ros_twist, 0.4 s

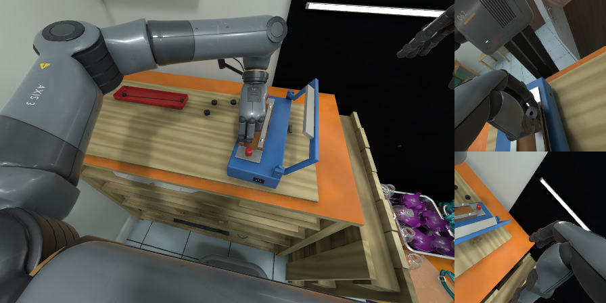R 522 -303 320, 0 0 -100, 97 26 0, 96, tips 17 -13 122, 29 106 123, 6 107 125, -18 107 121. L 478 33 112, 0 0 -100, 99 15 0, 20, tips 16 -28 124, 25 -64 124, 6 -65 125, -14 -43 56. Base. Camera 123 14 481, 59 12 -80, 19 -98 0

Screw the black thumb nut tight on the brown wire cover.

right_twist: {linear: {x: 0.000, y: 0.000, z: 0.000}, angular: {x: 0.00, y: 0.00, z: 0.00}}
right_gripper: {position: 0.096}
right_thumb: {thumb_x: 0.000, thumb_y: 0.000, thumb_z: 0.000}
right_index: {index_x: 0.000, index_y: 0.000, index_z: 0.000}
right_middle: {middle_x: 0.000, middle_y: 0.000, middle_z: 0.000}
right_ring: {ring_x: 0.000, ring_y: 0.000, ring_z: 0.000}
left_twist: {linear: {x: -0.003, y: 0.001, z: -0.001}, angular: {x: 0.00, y: 0.00, z: 1.83}}
left_gripper: {position: 0.028}
left_thumb: {thumb_x: 0.000, thumb_y: 0.010, thumb_z: 0.000}
left_index: {index_x: 0.000, index_y: -0.014, index_z: 0.002}
left_middle: {middle_x: 0.000, middle_y: -0.009, middle_z: 0.000}
left_ring: {ring_x: 0.000, ring_y: 0.002, ring_z: 0.012}
cmd_vel: {linear: {x: 0.000, y: 0.000}, angular: {z: 0.000}}
